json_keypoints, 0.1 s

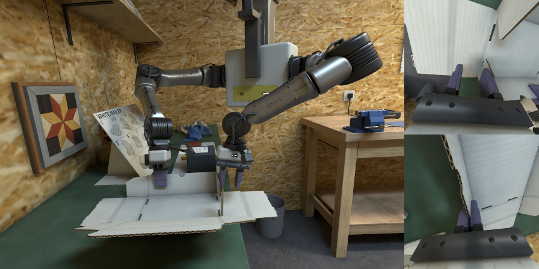R 614 -120 43, 23 14 -96, 81 52 26, 2. L 538 84 53, 21 -7 -98, 54 -83 18, 36. Base. Camera 1082 357 343, -81 -54 -22, -54 84 -6
{"right": {"points": [587.0, -136.7, 158.6, 605.1, -126.3, 39.9, 623.3, -114.5, 45.9]}, "left": {"points": [513.3, 92.5, 170.2, 553.3, 60.7, 58.0, 523.2, 107.0, 48.2]}, "base": [0.0, 0.0, 0.000]}

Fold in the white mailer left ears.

{"right": {"points": [587.0, -136.7, 158.2, 605.6, -125.7, 39.7, 621.7, -115.1, 44.9]}, "left": {"points": [530.2, 63.1, 169.1, 570.4, 31.3, 57.1, 540.2, 77.7, 47.2]}, "base": [0.1, 0.0, 0.000]}
